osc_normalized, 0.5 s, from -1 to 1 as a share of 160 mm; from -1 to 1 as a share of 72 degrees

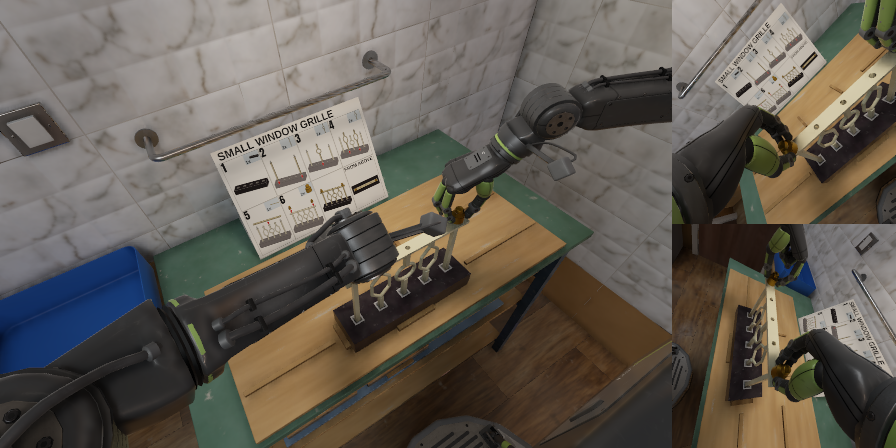R 426 -120 238, 0 0 -100, 46 89 0, 17, tips 15 31 124, 23 62 125, 5 63 125, -10 41 57, -21 40 52. L 427 117 240, -1 0 -100, -98 20 1, 17, tips 16 -31 124, 24 -63 125, 6 -63 125, -10 -41 57, -22 -41 52. Base. Camera 132 265 731, 61 -27 -74, -49 -87 -10

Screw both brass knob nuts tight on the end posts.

[0.004, 0.001, 0.001, 0.000, 0.000, -0.540, 0.96, -0.004, -0.016, 0.004, 0.001, 0.007, 0.001, 0.003, 0.006, 0.003, -0.002, 0.008, -0.005, 0.000, 0.000, 0.000, -0.006, -0.004, 0.001, -0.006, 0.005, -0.547, 0.96, 0.004, -0.060, -0.024, -0.002, 0.021, -0.007, -0.002, 0.025, -0.007, 0.001, -0.006, -0.001, -0.002, -0.006, -0.004, 0.000, 0.000, 0.000]
